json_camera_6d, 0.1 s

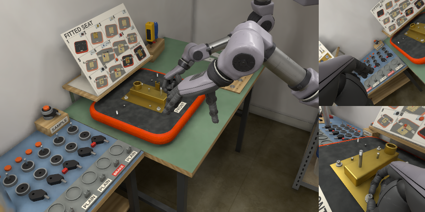R 63 -58 1421, 6 97 23, -99 4 9, 2, tips 16 34 108, 22 58 110, 5 44 72, -11 40 64, -27 38 58. L 90 16 773, -1 83 56, 87 28 -40, 96, tips 15 12 123, 26 -105 124, 5 -106 125, -16 -106 122, -40 -102 103. Base. Camera 893, -3 -79 -62
{"right": {"position": [0.063, -0.058, 1.421], "rotation": [-0.084, 0.233, -0.969, -0.995, 0.035, 0.094], "gripper": 0.002, "thumb": [0.016, 0.034, 0.108], "index": [0.022, 0.058, 0.110], "middle": [0.005, 0.044, 0.072], "ring": [-0.011, 0.040, 0.064], "little": [-0.027, 0.038, 0.058]}, "left": {"position": [0.090, 0.016, 0.773], "rotation": [0.487, -0.482, 0.729, 0.873, 0.280, -0.399], "gripper": 0.096, "thumb": [0.015, 0.012, 0.123], "index": [0.026, -0.105, 0.124], "middle": [0.005, -0.106, 0.125], "ring": [-0.016, -0.106, 0.122], "little": [-0.040, -0.102, 0.103]}, "base": [0.000, 0.000, 0.000]}

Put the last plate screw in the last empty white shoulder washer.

{"right": {"position": [0.063, -0.058, 1.421], "rotation": [-0.084, 0.233, -0.969, -0.995, 0.035, 0.094], "gripper": 0.007, "thumb": [0.016, 0.031, 0.108], "index": [0.022, 0.063, 0.110], "middle": [0.005, 0.044, 0.072], "ring": [-0.011, 0.040, 0.064], "little": [-0.027, 0.038, 0.059]}, "left": {"position": [0.090, 0.016, 0.773], "rotation": [0.487, -0.482, 0.728, 0.873, 0.279, -0.399], "gripper": 0.096, "thumb": [0.015, 0.012, 0.123], "index": [0.026, -0.105, 0.124], "middle": [0.005, -0.106, 0.125], "ring": [-0.016, -0.106, 0.122], "little": [-0.040, -0.102, 0.103]}, "base": [0.000, 0.000, 0.000]}
